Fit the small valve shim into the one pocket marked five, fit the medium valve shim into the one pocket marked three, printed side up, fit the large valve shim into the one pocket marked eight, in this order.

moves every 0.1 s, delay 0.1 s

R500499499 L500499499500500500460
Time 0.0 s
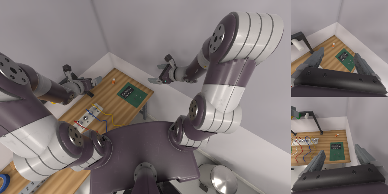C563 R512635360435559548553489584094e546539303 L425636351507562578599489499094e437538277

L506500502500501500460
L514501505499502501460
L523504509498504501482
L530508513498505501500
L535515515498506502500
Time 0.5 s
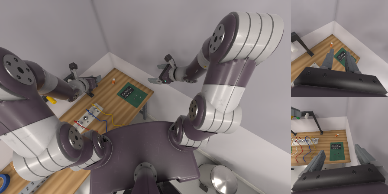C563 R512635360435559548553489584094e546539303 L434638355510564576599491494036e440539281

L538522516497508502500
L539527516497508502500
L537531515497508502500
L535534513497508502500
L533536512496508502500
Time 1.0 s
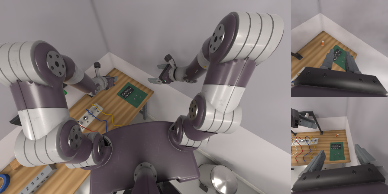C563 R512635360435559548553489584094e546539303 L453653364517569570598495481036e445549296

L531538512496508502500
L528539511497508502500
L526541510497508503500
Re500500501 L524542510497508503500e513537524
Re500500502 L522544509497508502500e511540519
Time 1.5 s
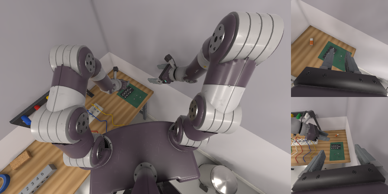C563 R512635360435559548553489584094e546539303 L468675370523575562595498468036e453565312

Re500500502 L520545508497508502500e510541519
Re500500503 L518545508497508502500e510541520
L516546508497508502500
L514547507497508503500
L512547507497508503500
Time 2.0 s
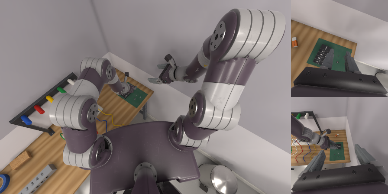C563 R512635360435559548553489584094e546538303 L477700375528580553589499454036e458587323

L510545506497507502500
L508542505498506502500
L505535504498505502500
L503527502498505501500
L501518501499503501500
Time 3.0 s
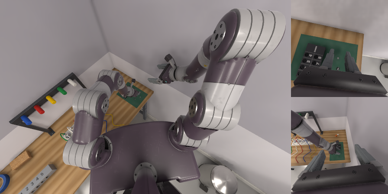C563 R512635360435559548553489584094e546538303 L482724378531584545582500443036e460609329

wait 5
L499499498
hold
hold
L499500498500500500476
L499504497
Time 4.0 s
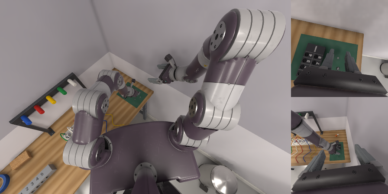C563 R512635360435559548553489584094e546538303 L482724378531584545582500443021e460609329

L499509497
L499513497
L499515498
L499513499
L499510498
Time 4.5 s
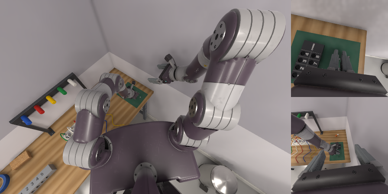C563 R512635360435559548553489584094e546538303 L482731377531584544582500443012e460616329

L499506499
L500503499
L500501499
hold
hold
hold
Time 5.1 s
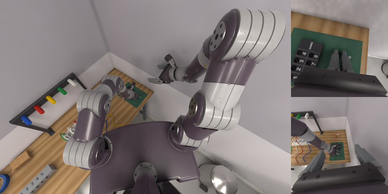C563 R512635360435559548553489584094e546538303 L481733377531584545582500443012e460618329

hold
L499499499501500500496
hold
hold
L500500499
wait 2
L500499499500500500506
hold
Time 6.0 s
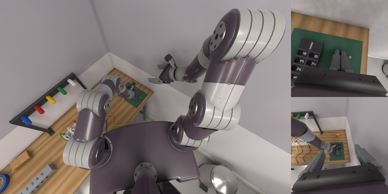C563 R512635360435559548553489584094e546538303 L481733377531584545582500443006e460618329

hold
hold
L499498499
L499496499
L500493499
L500491499
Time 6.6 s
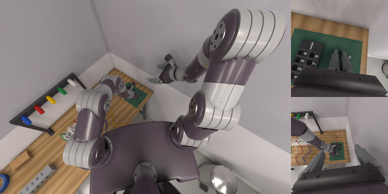C563 R512635360435559548553489584094e546538303 L481732377531584545582500443012e460617329

L500493499
hold
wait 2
L500495500500500500515
L500493500
L500494499
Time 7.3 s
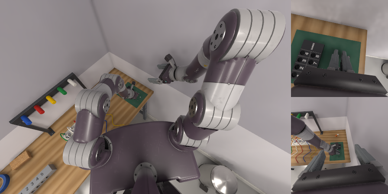C563 R512635360435559548553489584094e546538303 L482729377531584545582500443027e460614329

L499496499
hold
hold
L500499499
hold
hold
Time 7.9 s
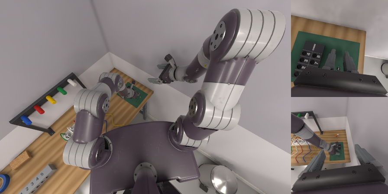C563 R512635360435559548553489584094e546538303 L481728377531584545582500443027e460613329

L498491497
L496482494
L491477486
L487476479
L486480479
L487487482e491486492
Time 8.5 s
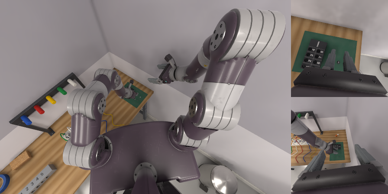C563 R512635359435559548553489584094e546538303 L477718371531583545582501443027e456601326

L492494488e493493492
L495497493e496497495
L498498496e498499498
Le500499499
hold
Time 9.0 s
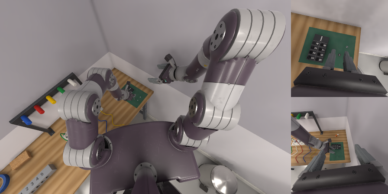C563 R512635360435559548553489584094e546538303 L474715367531584545582500443027e454599324

hold
hold
L504503498
L510508497499501500500
L516515496499502501500
L520520496499503501500
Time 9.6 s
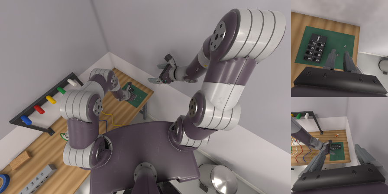C563 R512635360435559548553489584094e546538303 L478719366532584544581500441027e458602324

L518521495
L514517496500502500500
L508511497500502500500
L503505498
L501501499
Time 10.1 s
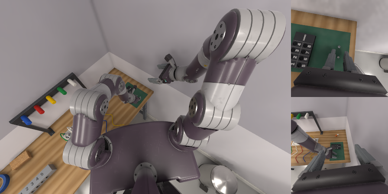C563 R512635360435559548553489584094e546538303 L484727365532585542579500439027e462610324

hold
hold
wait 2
L499504499500500500485
Re500500501 L499509499e499511497
L499511499
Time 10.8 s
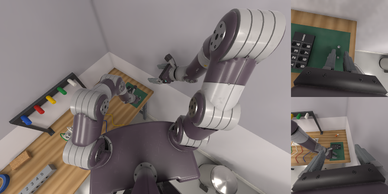C563 R512635360435559548553489584094e546538303 L485729365532585542579500439012e462613324

L499509499
L499506499
L500503499
hold
hold
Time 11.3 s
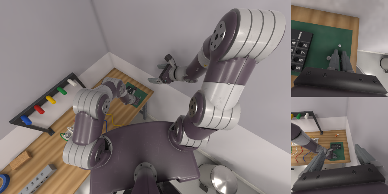C563 R512635360435559548553489584094e546538303 L485733365532585542579500439012e462616323

hold
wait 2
L499499499500500500496
hold
hold
L500500499500500500497
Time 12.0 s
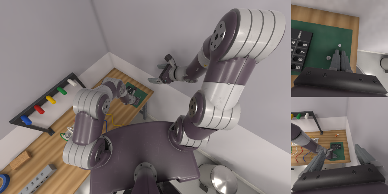C563 R512635360435559548553489584094e546538303 L484733365532585542579500439007e462616323

hold
hold
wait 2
L497494500
L493489501
L484486505501497500500
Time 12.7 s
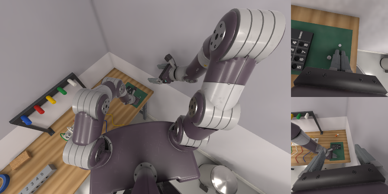C563 R512635360435559548553489584094e546538303 L483731365532585542579500439006e461614323

L474487508500493500500
L463490511500490500500
L455493514500488500500
L454497514500488500500
L458500513500489500500
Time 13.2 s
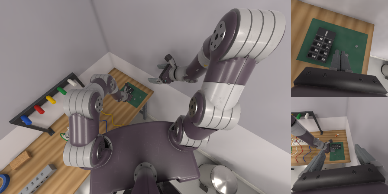C563 R512635360435559548553489584094e546538303 L464727371525585547589500454006e449610325

L466503511500491500500
L475504508501493501500
L485504504501495501500
L494503501
L498501500
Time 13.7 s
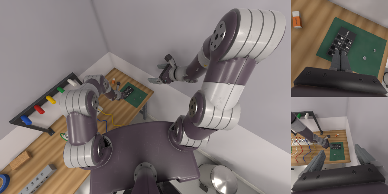C563 R512635359435559548553489584094e546538303 L453729375520585549593500464006e443613325

hold
hold
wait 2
L501501499
L502504499
L502504499
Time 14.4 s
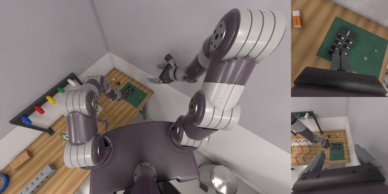C563 R512635360435559548553489584094e546538303 L453730375519585550593500464006e443614325

L501503499
hold
hold
hold
L500499499500500500518
hold
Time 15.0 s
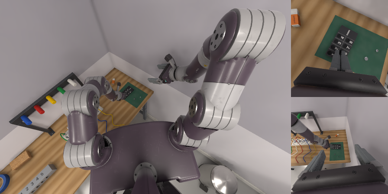C563 R512635360435559548553489584094e546538303 L453731375519585549593500464015e444615325

hold
hold
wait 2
L502494499500500500505
L505488498500501500500
L513486498500503500500
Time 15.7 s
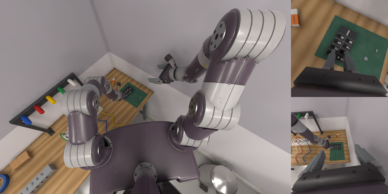C563 R512635360435559548553489584094e546538303 L454729375519585549593500463029e444613325

L523486498500506500500
L534487498500508500500
L541491496500510499500
L545495496501511499500
L545498496501511499500
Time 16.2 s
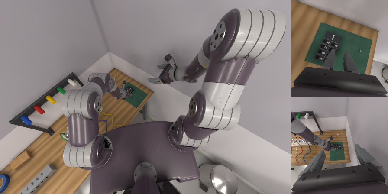C563 R512635360435559548553489584094e546538303 L469724374526585546587500451029e454608325

L542501496501510499500
L536504496500509499500
L528506497500507500500
L520507498500505500500
L511505498501503499500
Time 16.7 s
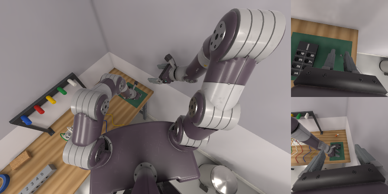C563 R512635360435559548553489584094e546538303 L489726373533584542579500438029e464612325

L503503498
L500501499
L499500499500501500500
hold
hold
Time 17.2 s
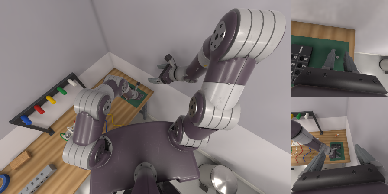C563 R512635360435559548553489584094e546538303 L490727373534584542577500436029e465613325

hold
L499505499500500500485
L498510500
L497511500
L498509499
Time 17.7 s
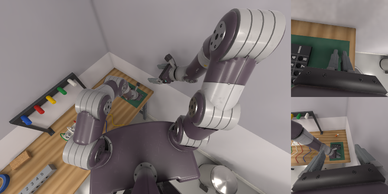C563 R512635360435559548553489584094e546538303 L490731373535584542577500436014e464617325

L499506499
L500503499
hold
hold
hold
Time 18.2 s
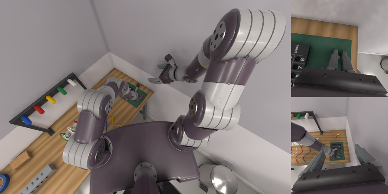C563 R512635360435559548553489584094e546538303 L490733373534584542577500436014e464619325

hold
hold
L499499499500500500495
hold
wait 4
L500499500500500500497
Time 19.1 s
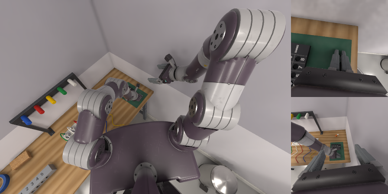C563 R512635360435559548553489584094e546538303 L490733373534584542577500436009e464618325

hold
hold
hold
L497495499
L494490501500499500500
L487488505500497500500
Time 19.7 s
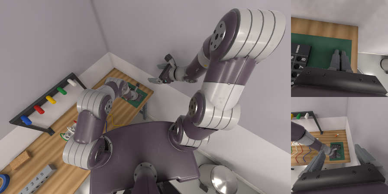C563 R512635360435559548553489584094e546538303 L488730374534584542578500437008e463617325

L478488508500496500500
L468490513500493500500
L460492517500490500500
L456495518500489500500
L456497518501489500500
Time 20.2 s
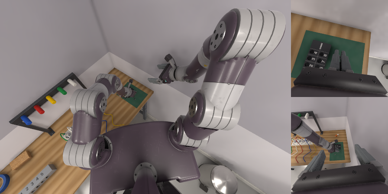C563 R512635360435559548553489584094e546538303 L472727381528584546586500448008e453613328

L459499517501489500500
L463501515500490500500
L471503511500492501500
L478504508500494501500
L488503505
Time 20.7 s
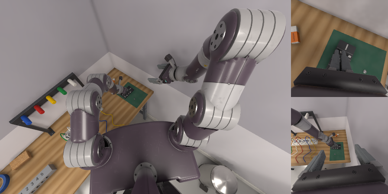C563 R512635359435559548553489584094e546538303 L455728388521584550593500462008e444616329

L495502502500498500500
hold
L500500499
hold
hold
hold
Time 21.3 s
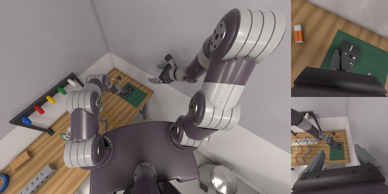C563 R512635359435559548553489584094e546538303 L453729389520584550593500464008e444617330

L500500499
L501501498
L502503498
L502504498
L501503499
L500501499
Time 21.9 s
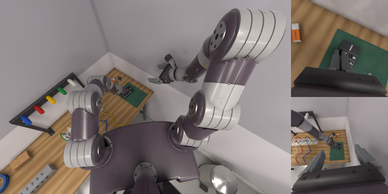C563 R512635359435559548553489584094e546538303 L454731389520584550593500464008e444619329

hold
hold
L500500499501500500516
hold
L500500499500500500500
hold
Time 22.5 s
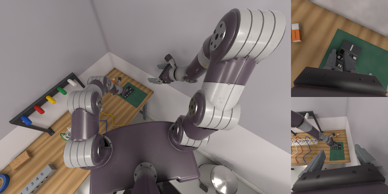C563 R512635360435559548553489584094e546538303 L454731389520584551593500464024e444619329

hold
hold
L502494497500501500509
L505488495
L512484489500503500500
L520484482500506500500e510479498
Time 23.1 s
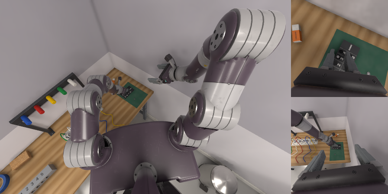C563 R512635359435559548553489584094e546538303 L455728387520584550593500463033e445615328

Re500501499 L529488474499508500500
L536493469499509500500
L536499468499509500500
L533502472500509500500
L526507478500507500500
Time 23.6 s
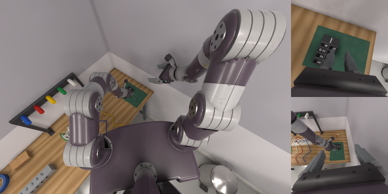C563 R512635360435559548553489584094e546538303 L471724374527585546586500450033e455608325

L518508484500505500500
L510507491
L504504496499502499500
L501502498
hold
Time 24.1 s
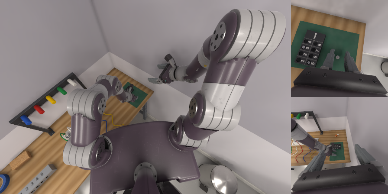C563 R512635360435559548553489584094e546538303 L478727368530585544583500444033e458611324

hold
hold
hold
L498504500501500500485
L497508500
L498510499
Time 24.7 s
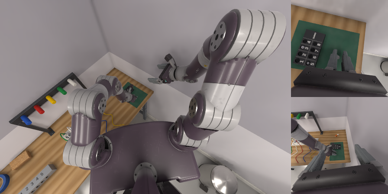C563 R512635360435559548553489584094e546538303 L477730368530585544583500444018e457613324

L499508500
L500506499
L500503500
hold
hold
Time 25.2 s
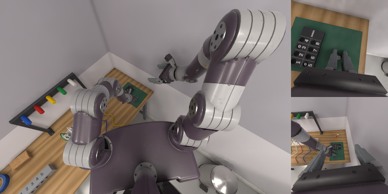C563 R512635360435559548553489584094e546538303 L477733369530585544583500444018e457616324

hold
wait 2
L499499499500500500493
hold
hold
L500500499
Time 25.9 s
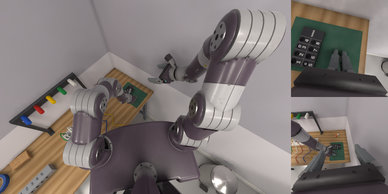C563 R512635360435559548553489584094e546538303 L477733368530585544583500444013e457616324

hold
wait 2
L499495500
L498491502
L494488508500498500500
L490488514500496500500
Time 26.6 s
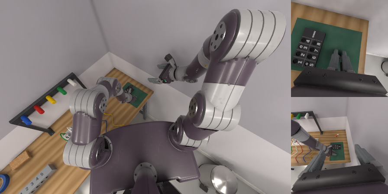C563 R512635360435559548553489584094e546538303 L477731369530585544583500444013e456614324

L485490521500495500500
L480492527500494500500
L479496528500494500500
L481499525500495501500
L486501519500496501500
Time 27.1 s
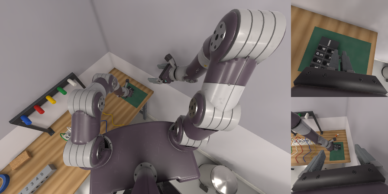C563 R512635360435559548553489584094e546538303 L468727382526585546588499452013e451614329

L490502514501496500500
L494503508
L497502503
hold
hold
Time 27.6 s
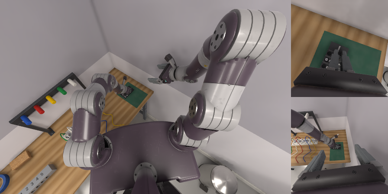C563 R512635359435559548553489584094e546538302 L464729388524585548590500456013e450616330

hold
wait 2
L501502499
L501504499
L501504499
L500502499
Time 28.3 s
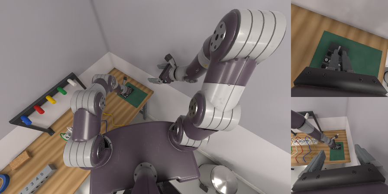C563 R512635359435559548553489584094e546538303 L464730388524585548590500456013e450618330

L500501499
hold
hold
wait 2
L500499499500500500511
hold
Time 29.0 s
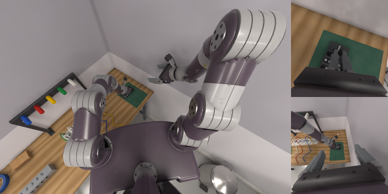C563 R512635359435559548553489584094e546538303 L464731388524585548590500456022e450618330

hold
hold
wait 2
L499492498
L498483496
L496476491
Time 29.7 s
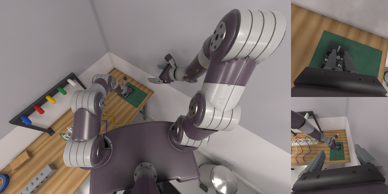C563 R512635359435559548553489584094e546538302 L464728387523585548590500456024e450615330

L493472485
L488472475
L485474468
L484479467
L484485469499500500500
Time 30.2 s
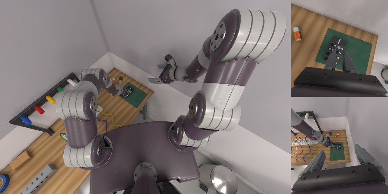C563 R512635360435559548552489584094e546538303 L458714375523584548590500456024e445599323

L487490473
L491494480
Re500500501 L495497488e496497492
hold
hold
